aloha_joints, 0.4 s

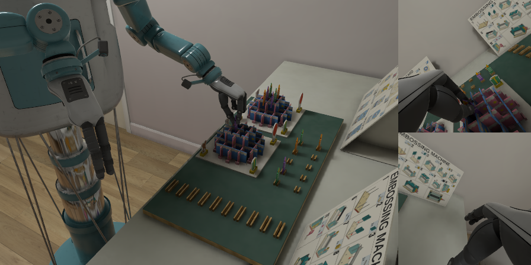R joints 93 12 -93 101 -127 87 -89, 473 19 330, 0 0 -100, 100 0 0, 96, tips 15 -12 123, 21 106 124, 4 106 125. L joints -44 18 28 128 7 -46 39, 253 471 130, 21 7 -97, -78 -59 -21, 0, tips 16 -39 124, 17 -52 126, 6 -45 63. Torso joints 457. Base. Camera 1008 -53 710, -73 38 -56, 48 88 -3
[-0.759, 0.321, 0.493, 2.235, 0.124, -0.796, 0.685, 0.00, 0.016, -0.039, 0.124, 0.017, -0.052, 0.126, 0.006, -0.045, 0.063, 1.616, 0.205, -1.621, 1.758, -2.220, 1.521, -1.554, 1.00, 0.015, -0.012, 0.123, 0.021, 0.106, 0.124, 0.004, 0.106, 0.125, 0.457, 0.000, 0.000, 0.000]

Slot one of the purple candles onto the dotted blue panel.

[-0.756, 0.317, 0.488, 2.222, 0.119, -0.785, 0.683, 0.00, 0.019, -0.056, 0.117, 0.020, -0.034, 0.118, 0.006, -0.045, 0.064, 1.615, 0.204, -1.622, 1.757, -2.220, 1.520, -1.555, 1.00, 0.015, -0.012, 0.123, 0.021, 0.106, 0.124, 0.004, 0.106, 0.125, 0.457, 0.000, 0.000, 0.000]
